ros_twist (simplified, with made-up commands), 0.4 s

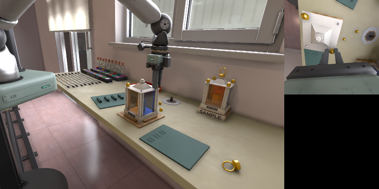R 622 197 887, 0 0 -100, 28 96 0, 19. Base. Camera 715 -400 1052, -23 91 -33, 96 26 5

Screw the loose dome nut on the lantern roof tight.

twist: {linear: {x: 0.000, y: 0.000, z: 0.000}, angular: {x: 0.00, y: 0.00, z: 0.80}}
gripper: {position: 0.019}
cmd_vel: {linear: {x: 0.000, y: 0.000}, angular: {z: 0.000}}
